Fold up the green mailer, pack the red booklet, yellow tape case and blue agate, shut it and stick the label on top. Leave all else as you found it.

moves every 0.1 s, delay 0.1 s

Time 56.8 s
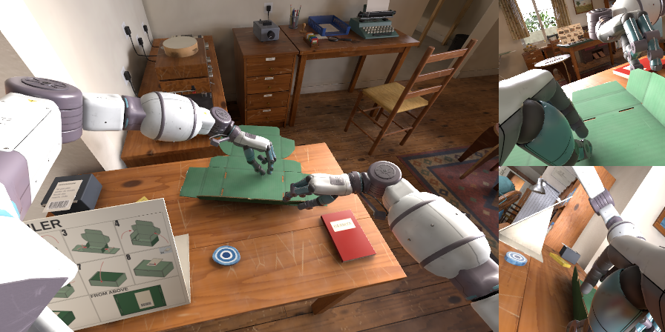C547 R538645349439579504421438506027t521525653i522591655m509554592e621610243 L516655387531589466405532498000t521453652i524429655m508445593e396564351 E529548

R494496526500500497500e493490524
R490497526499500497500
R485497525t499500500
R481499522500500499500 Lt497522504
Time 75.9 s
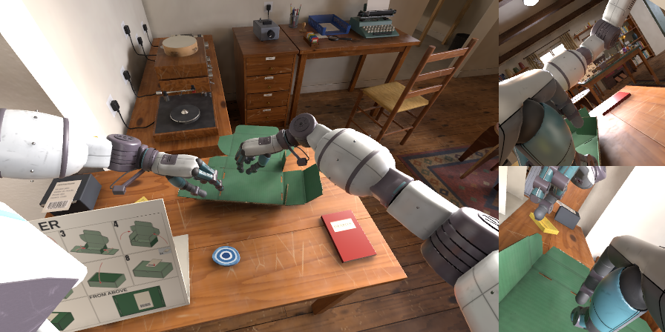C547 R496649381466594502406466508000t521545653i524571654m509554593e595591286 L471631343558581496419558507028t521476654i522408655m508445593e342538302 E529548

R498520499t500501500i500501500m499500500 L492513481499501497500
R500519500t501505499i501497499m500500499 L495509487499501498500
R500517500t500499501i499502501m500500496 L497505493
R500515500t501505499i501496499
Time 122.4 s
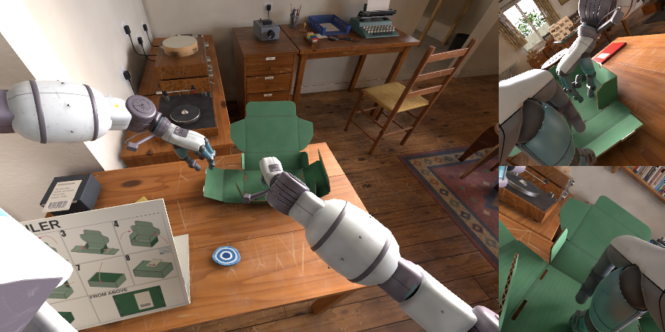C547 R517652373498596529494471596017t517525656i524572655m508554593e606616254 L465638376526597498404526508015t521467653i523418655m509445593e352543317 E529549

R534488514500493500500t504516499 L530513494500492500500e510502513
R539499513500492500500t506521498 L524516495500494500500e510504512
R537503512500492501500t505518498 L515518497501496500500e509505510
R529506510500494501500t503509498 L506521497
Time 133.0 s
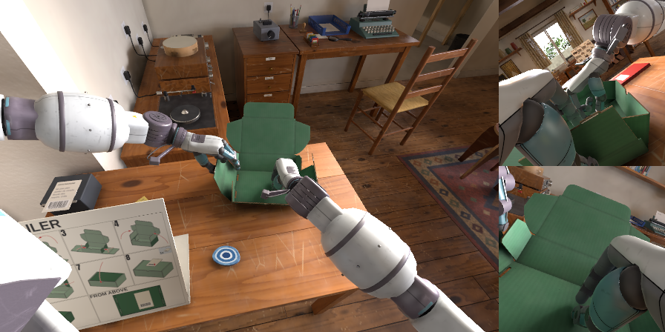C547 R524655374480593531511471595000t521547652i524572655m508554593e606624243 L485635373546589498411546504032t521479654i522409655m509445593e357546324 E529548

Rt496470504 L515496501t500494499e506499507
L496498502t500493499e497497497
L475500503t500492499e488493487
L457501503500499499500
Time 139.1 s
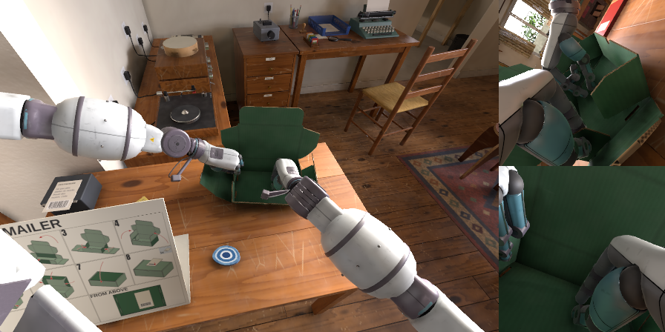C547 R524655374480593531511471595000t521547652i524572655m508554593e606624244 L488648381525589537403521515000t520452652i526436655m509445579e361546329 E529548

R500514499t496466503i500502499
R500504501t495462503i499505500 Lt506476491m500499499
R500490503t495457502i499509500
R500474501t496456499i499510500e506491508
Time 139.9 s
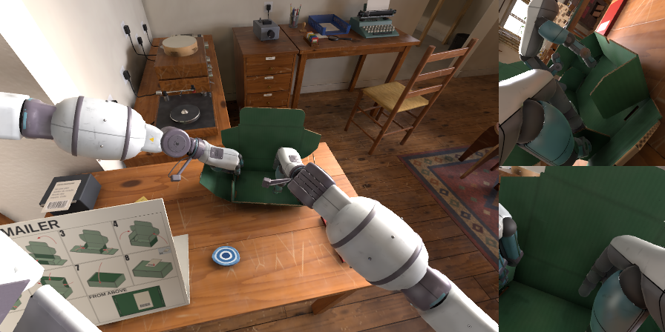C547 R525637372480593531511471595047t518504653i522589655m508554593e612616247 L488648380525590537403521515000t520451652i526436655m509444578e361546328 E529549

R524473488503486498500t502505500i499510500
R529488489503482497500t501496499i500511499
R529494491504482498500t500492500i499511500
R528497492504481498500t500490500i500511500
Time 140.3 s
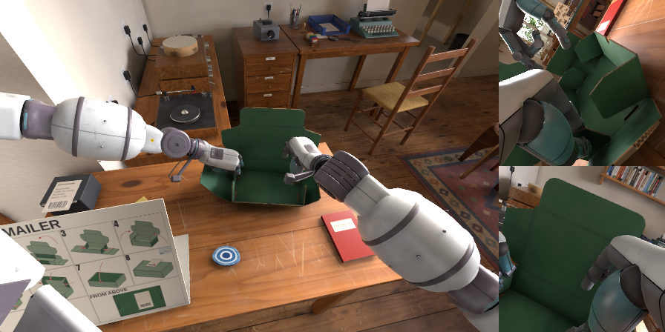C547 R534627368478592531492467594045t521512653i522603655m508554593e626605241 L488648380525589538403521515000t520451652i526436655m509444578e361546329 E529548

R527498491504481498500t500491500i500508500
R528497491504481498500i500505500e536455485
R528498491504481498500e534450487 Lt507477490i505529486
R528497491504481499500e531446491
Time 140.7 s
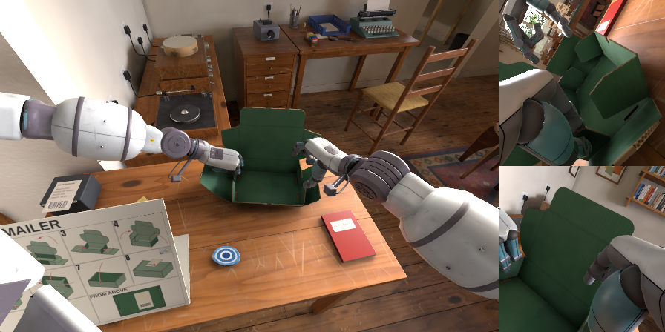C547 R544625364474591531468462587060t521503653i521613655m508554593e640589234 L488648380525589538403521515000t520451652i526436655m509444578e361546329 E529548

R528497492504482499500
R527498493503483498500e520457494 Li505528488
R526498494503484498500e511477492
R523498494503485499500
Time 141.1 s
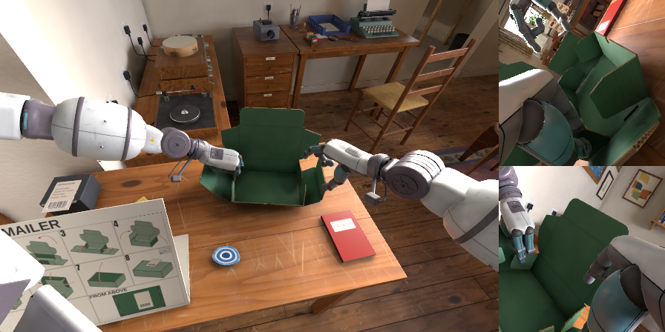C547 R554623360470591529447458574061t521502653i521614655m508554593e648573231 L488649380525589538403521515000t520453652i525437655m509444578e361546329 E529548

R522498494503486499500
R519499495503487499500
R516499496502488499500
R512499497502491499500
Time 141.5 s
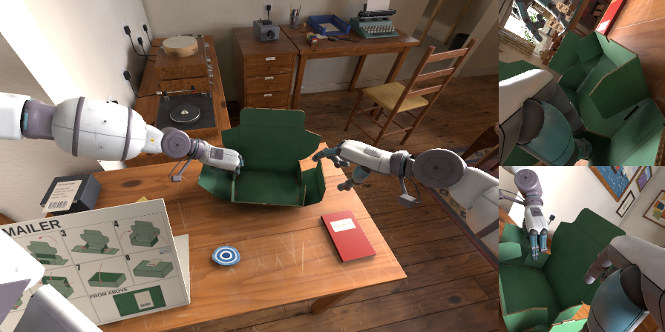C547 R563622357466590528434456561061t521502653i521614655m508554593e648577227 L488649381525589538403521515000t520453652i526437655m509444578e361546329 E529548

R509499498501494499500 Lt508475490
R506500499501496499500
hold
hold
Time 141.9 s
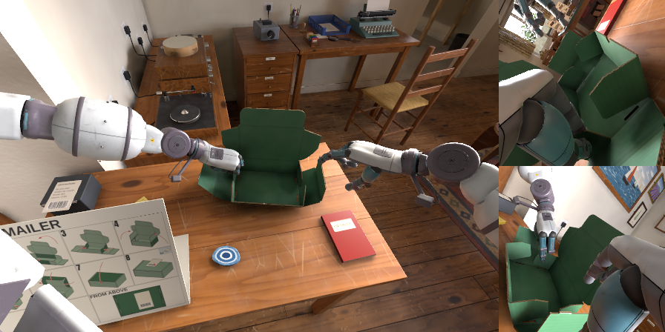C547 R566621356465590527428456554061t521502653i521614655m508554593e648579226 L488649381525589538403521515000t520453652i526437655m509444578e361546329 E529548

hold
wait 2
R500502501
R500503501
hold
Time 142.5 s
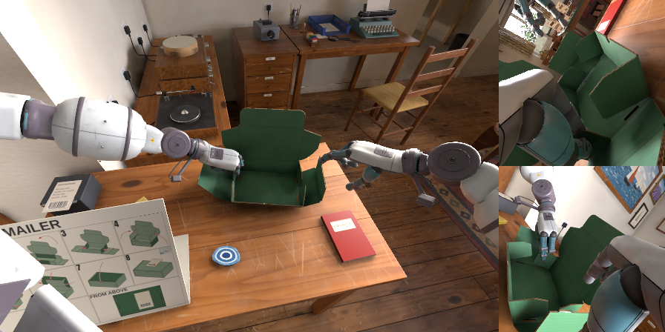C547 R566622356465590527428456554061t521502653i521614655m508554593e647579227 L488649380525589538403521515000t521453652i526437655m509444578e361546329 E529548

hold
Lt509475490
hold
R501502500499501500500
R506508497499503500500e504497493 L501506500
R512516493500507500500e506498484 L501507500
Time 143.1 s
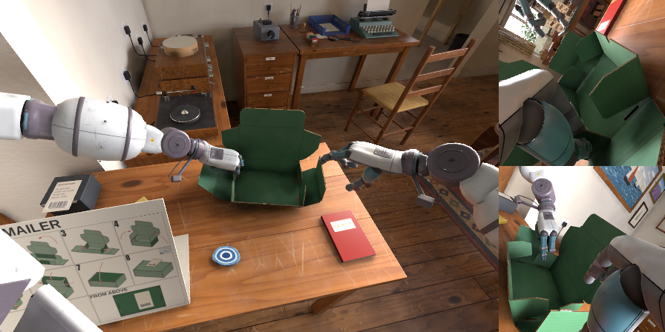C547 R567623356466590527429457555061t521502653i521614655m508554593e648578226 L488649380525589538403521515000t521453652i526437655m509444578e361546329 E529548

R519527488500511500500e507500474
R521532486499512499500e507498474
R516535488494510494500e507488490
R508533494489507490500
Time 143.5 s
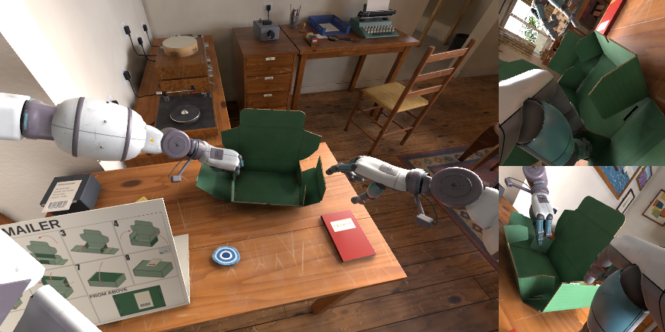C547 R574635351472592529437460566061t521502653i521614655m508554593e650576218 L488649381525589538403521515000t521453652i526437655m509444578e361546329 E529549

R501529500486504487500
R499528502485503486500
R498526503485502486500
R495524502486502487500e492489535 Lt510475490
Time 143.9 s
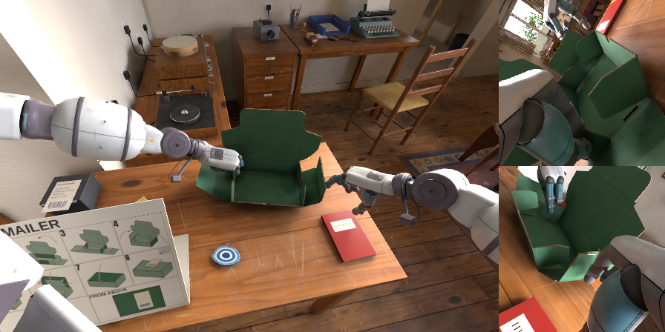C547 R575646349490599511435485575061t521502653i521614655m508554593e650570228 L488649380525589538403521515000t521453652i526437655m509444578e361546329 E529549

R483516503489503490500
R473507503493506494500
R472500499501511500500
R478496495508517504500
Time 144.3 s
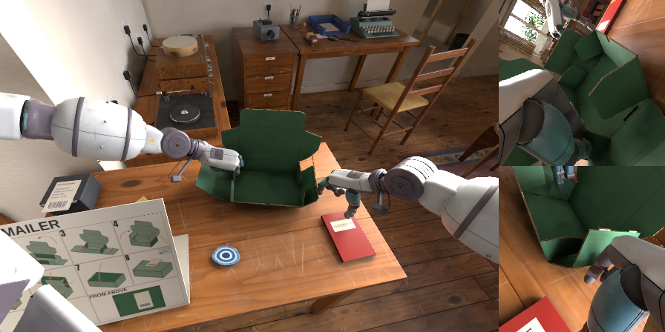C547 R567650349499600502441498581061t521502653i521613655m508554593e647570237 L488649380525589538403521515000t521453652i526437655m509444578e361546328 E529548

R481495493512520506500
R479495494512522506500
R476495496512522505500
R474496497511522504500i501500499
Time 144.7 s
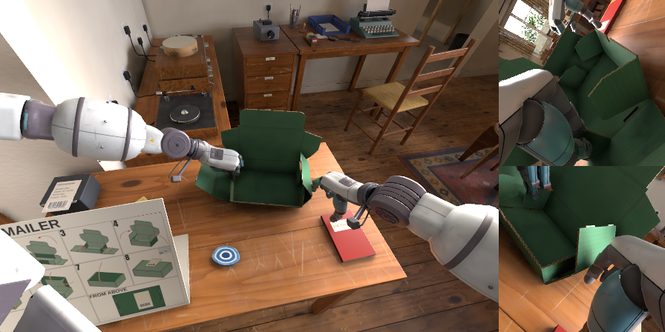C547 R558648348494598518468481593061t521502653i521613655m508554593e644585227 L488649380525589538403521515000t521453652i526437655m509444578e361546329 E529548

R473497498509521502500
R474497499509519501500
R477496501514517501500i500502500
R480495501517516501500
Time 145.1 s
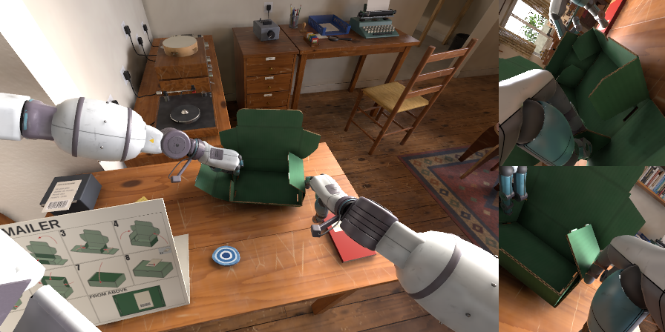C547 R549646348497594533493467594061t521502653i521613654m508554593e634605223 L488649380525589538403521515000t521453652i526437655m509444578e361546328 E529548

R480493500513514500500e469540495
R481491501506513499500e471529508
R481492502502512499500e473522515
R482497502500510499500
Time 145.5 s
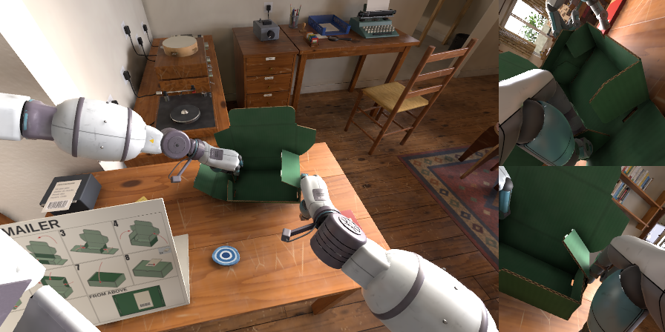C547 R542642349504590544511456589061t521502653i520614654m508554593e623618224 L488649380525589538403521514000t522454652i526437655m509444578e361546329 E529548

Ri502501501
R494502501499501499500
Ri504499501
R497503501499499499500
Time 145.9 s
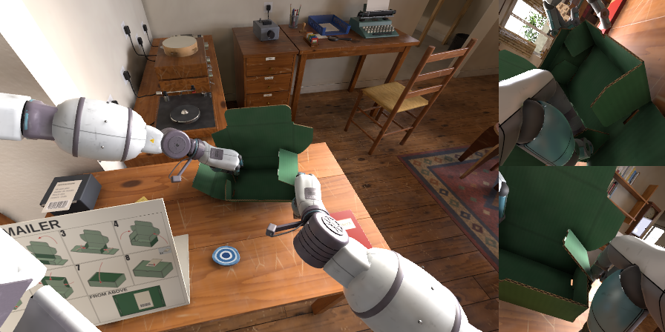C547 R539641349507590544517456588062t521502653i519615654m508554593e618621226 L488649381525589538403521514000t522454652i526437655m509444578e361546329 E529548

Ri505499501
hold
R500507500497499499500i505499501
R504513499495500500500i505499500
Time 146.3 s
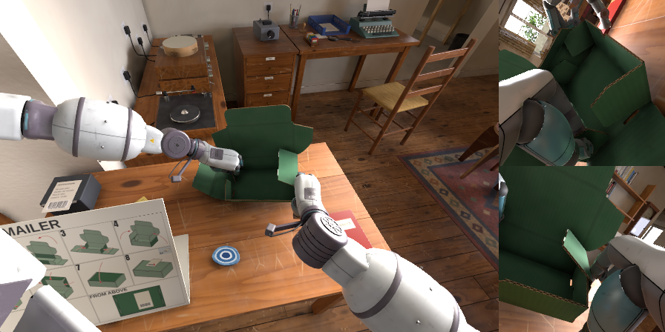C547 R540641349507590544517456588061t521502653i521614655m508554593e618621226 L488649381525589538403521514000t522454652i526437655m509444578e361546329 E529548

R508516499489500501500
R511515500482498502500i503499500
R516510501480495502500e517477515
R524507499484491502500e526472505
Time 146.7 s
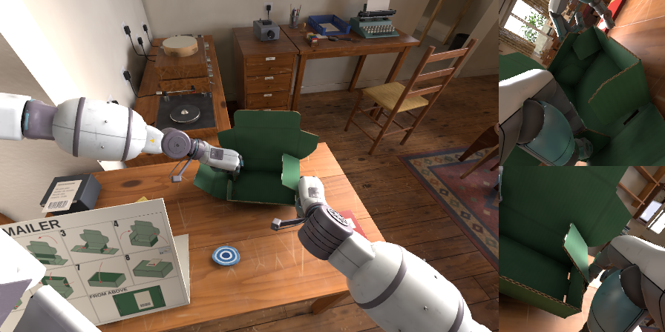C547 R544647347504596527518473595061t521502653i524612655m508554593e621617229 L488649381525589538403521514000t522454652i526437655m509444578e361546329 E529548

R531505498488489501500e530470495
R535505497490489501500i499501500e529471490
R532502498494490500500e525474487 Lt510474490
R526501498500493500500i498500500e520482481
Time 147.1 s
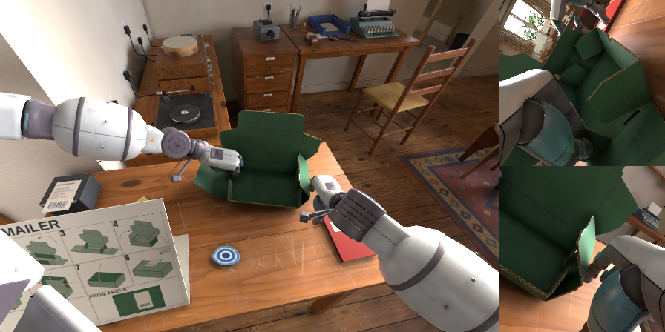C547 R556648346501599515505485599061t521502653i523614655m508554593e632606226 L488649381525589538403520515000t522454652i526437655m509444578e361546329 E529548

R516500498503495500500i498500500e512491483
hold
R501500500
hold
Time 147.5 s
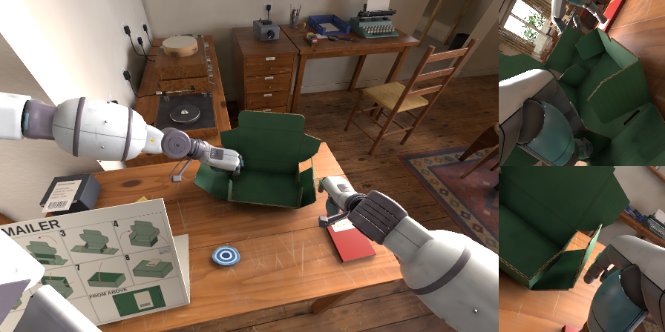C547 R560648345500598517500483598061t521502653i521614655m508554593e635604221 L488649381525589538403520515000t522454652i526437655m509444578e361546329 E529548

hold
R496499499504501500500
R491497498509502500500
R485496498513503500500
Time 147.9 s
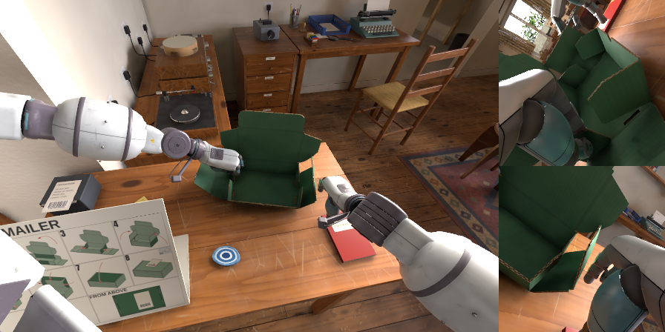C547 R559647345501597522501477597061t521502653i521614655m508554593e634606219 L488649381525589538403521515000t522454652i526437655m509444578e361546329 E529549

R482495501515504500500
R479495502515506499500
R476495503513507499500
R475495503509508499500e473527505
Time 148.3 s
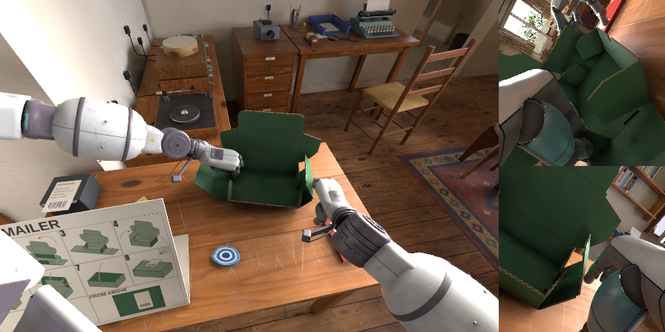C547 R551645346503591540508460591061t521502653i521613655m508554593e626617215 L488649381525589538403521515000t522454652i526437655m509444578e361546329 E529549

R475494504504507499500
R476495504501506500500
R478497503500505500500
R481500503500505500500
